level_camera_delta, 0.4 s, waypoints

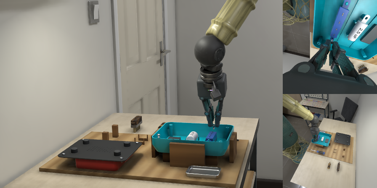R 209 369 1367, 10 94 32, -96 0 29, 8. Base. Camera 1339, -1 20 98, 100 4 0

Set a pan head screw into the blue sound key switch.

R500508500500500500492 B501500500
